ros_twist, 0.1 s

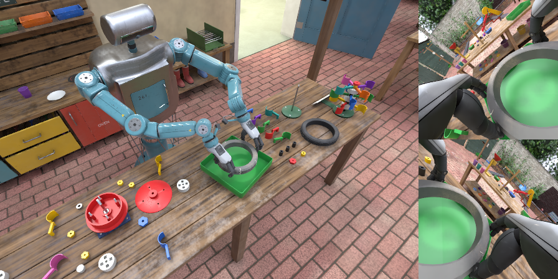R 658 50 91, 0 -1 -100, 100 4 0, 80, tips 15 -1 124, 24 94 125, 7 94 125. L 643 243 93, 0 1 -100, -99 -12 0, 75, tips 11 -2 124, 22 -94 125, 6 -90 125. Base. Camera 1123 -379 946, -55 42 -72, 64 76 -4

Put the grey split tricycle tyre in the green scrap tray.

right_twist: {linear: {x: 0.024, y: 0.018, z: -0.076}, angular: {x: 0.00, y: 0.00, z: 0.00}}
right_gripper: {position: 0.065}
right_thumb: {thumb_x: 0.000, thumb_y: 0.000, thumb_z: 0.000}
right_index: {index_x: 0.000, index_y: 0.000, index_z: 0.000}
right_middle: {middle_x: 0.000, middle_y: 0.000, middle_z: 0.000}
left_twist: {linear: {x: 0.024, y: 0.017, z: -0.076}, angular: {x: 0.00, y: 0.00, z: 0.00}}
left_gripper: {position: 0.075}
left_thumb: {thumb_x: 0.000, thumb_y: 0.000, thumb_z: 0.000}
left_index: {index_x: 0.000, index_y: 0.000, index_z: 0.000}
left_middle: {middle_x: 0.000, middle_y: 0.000, middle_z: 0.000}
cmd_vel: {linear: {x: 0.000, y: 0.000}, angular: {z: 0.00}}
